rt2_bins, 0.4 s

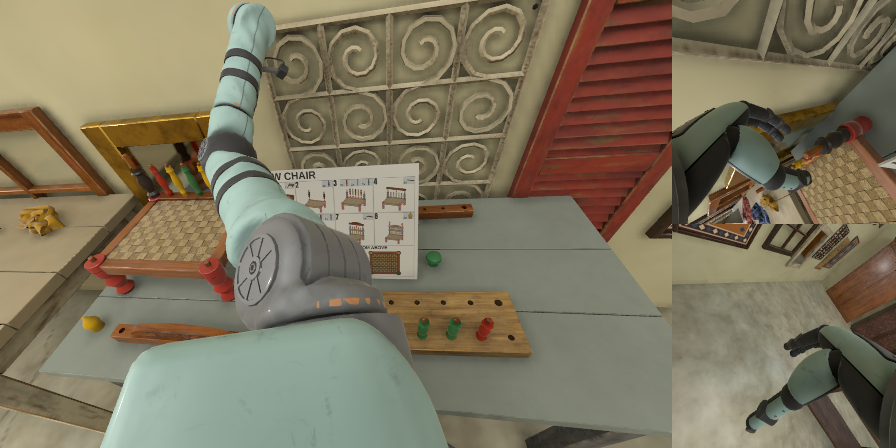R 533 -212 334, -1 0 -100, 100 0 -1, 81, tips 13 -10 103, 18 89 104, 3 90 105. L -82 806 384, -51 -27 -82, 4 -96 29, 50, tips 13 -8 104, 20 -70 105, 5 -70 105. Base. Head 81 43. Camera 74 85 641, 2 72 -69, 98 -15 -14

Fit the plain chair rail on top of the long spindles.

0 128 128 128 128 128 128 0 128 128 128 128 128 128 128 128 128 128 128 128 128 128 128 98 128 128 128 128 128 128 128 128 128 224 103 121 128 128
